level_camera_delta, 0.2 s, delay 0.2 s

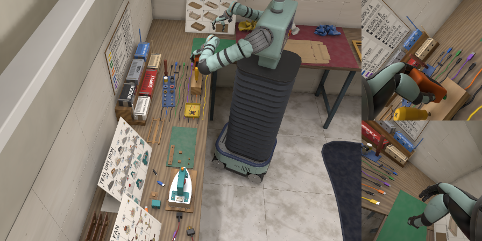R 253 1218 1991, 0 100 0, -91 0 42, 52, tips 13 7 105, 20 72 105, 5 72 106. L 93 1304 1731, 0 100 1, 98 0 -21, 37, tips 15 -13 105, 20 -64 105, 5 -61 105. Base. Camera 1487, -1 74 67, 100 1 0

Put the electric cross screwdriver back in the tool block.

R500500500t500500500i500500500m500500500 L500499501500500500506t500503500i500496500m500496500 B500500500
